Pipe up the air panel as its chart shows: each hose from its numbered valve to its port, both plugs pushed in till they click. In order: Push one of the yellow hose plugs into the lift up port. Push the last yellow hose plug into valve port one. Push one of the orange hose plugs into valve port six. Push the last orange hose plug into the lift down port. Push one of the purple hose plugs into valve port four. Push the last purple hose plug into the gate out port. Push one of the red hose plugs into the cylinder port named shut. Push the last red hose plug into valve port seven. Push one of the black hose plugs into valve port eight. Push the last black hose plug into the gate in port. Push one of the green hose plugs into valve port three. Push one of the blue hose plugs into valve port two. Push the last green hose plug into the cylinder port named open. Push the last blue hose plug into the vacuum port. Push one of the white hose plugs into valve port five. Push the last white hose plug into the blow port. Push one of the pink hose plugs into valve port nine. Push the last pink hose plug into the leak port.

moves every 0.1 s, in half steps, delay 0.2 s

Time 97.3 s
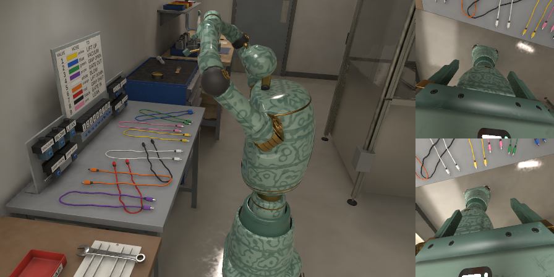C529 R508609626500600500512500599110e547584679 L503609557500600500511500599110e509580489

hold
R502494500 L502494500
R504484499e510482498 L504484499e508484500
R504472499e521460493 L506472499e514468499
R506458499500500502500e536438486 L506458499500500502500e518456498
R506448501498502502500e547426481 L504450499e521452501
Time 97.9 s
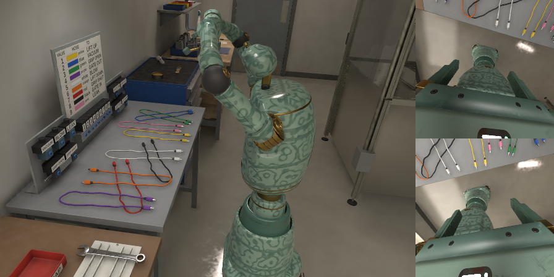C529 R508606626501600500511500599110e548582678 L504607557500600500511500599110e510579490

R510442500499502504500e542434484 L502448500e519450504
R514444499e531446493 L500454500e517454502
R516446498501500504500e522452497 L500458500e515454501
R518442498501500504500e522452499 L500454500e515452503
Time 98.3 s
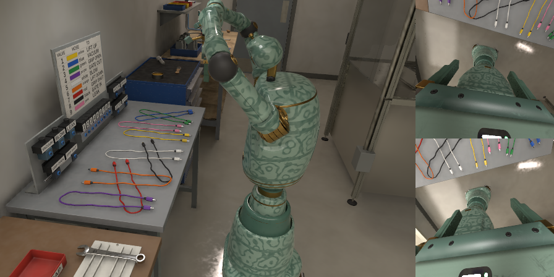C529 R509596626499600500512501599110e556568675 L504597557500600500511500599110e514569490

R518444498501500504500e522452499 L502454500e513454503
R518444498501500504500e522452499 L502454500e513454503
R516448498501500504500e520452497 L500458500e513454501
R514448499501500504500e518454498 L498458500e513456501
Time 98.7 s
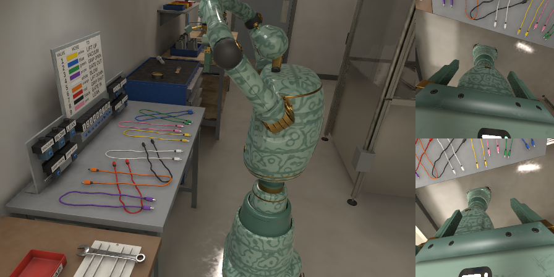C529 R513583626496600500512501599110e561557674 L504587557500600500511500599110e517558490

R514446499501500504500e516456498 L498456500e511456504
R514448499e516454498 L500456500e511456502
R514450499500500502500e518452498 L500458500500500500500e509456502
R512456497500500502500e516456500 L498466498e506460501
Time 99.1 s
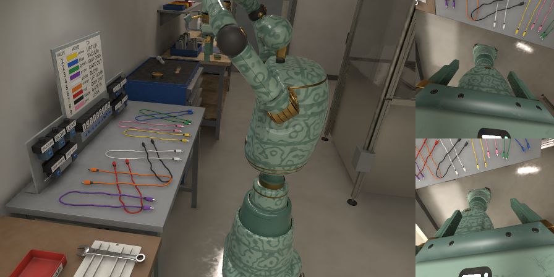C529 R516571626493600500513500599110e565547674 L504577557500600500511500599110e520548491

R508470498e509466502 L498476498e502470498
R502486500e505484503 Le500484498
hold
hold
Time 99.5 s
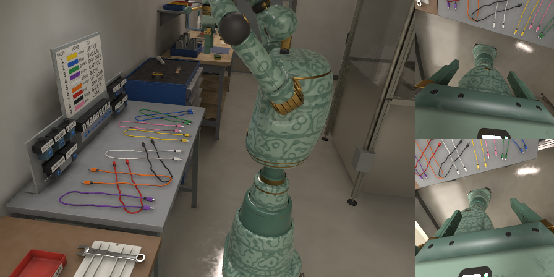C529 R518564625492600501513500599110e568537674 L504571557500600500511500599110e521540491

L500496500
hold
E500501
E506513
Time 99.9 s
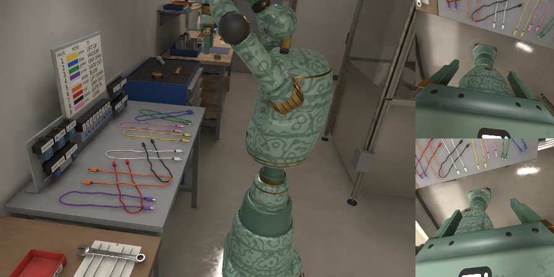C529 R518564625492600501513500599110e568537674 L503571557500600500511500599110e521540490

E516536
E524557
E525559
E518542
